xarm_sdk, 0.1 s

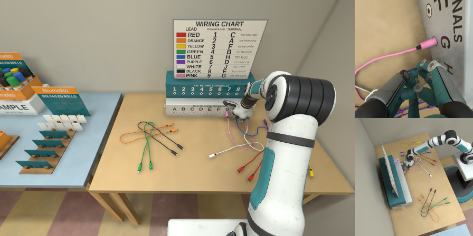R 682 -157 881, 22 -1 -98, 27 -96 7, 16, tips 0 23 108, 19 -1 147, 13 13 147, 4 -6 126, 22 9 81. Base. Head 0 45. Camera 25 186 1557, 71 0 -71, 0 -100 0
arm.set_servo_cartesian([681.8, -156.6, 880.9, 176.1, -12.0, 16.3])
arm.set_gripper_position(89)
arm.move_thumb(0.0, 23.4, 108.3)
arm.move_index(18.8, -1.5, 147.4)
arm.move_middle(12.6, 12.7, 147.2)
arm.move_ring(3.9, -6.4, 126.4)
arm.move_little(22.5, 9.3, 81.5)
base.move(0.0, 0.0, 0.0)
head.move(0.1, 45.0)

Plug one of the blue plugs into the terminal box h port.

arm.set_servo_cartesian([683.9, -156.2, 881.8, 176.1, -12.1, 16.3])
arm.set_gripper_position(127)
arm.move_thumb(0.0, 27.6, 100.5)
arm.move_index(16.8, 3.3, 145.6)
arm.move_middle(14.0, 7.9, 145.6)
arm.move_ring(9.4, -13.0, 115.3)
arm.move_little(20.1, 6.8, 93.4)
base.move(0.1, 0.0, 0.0)
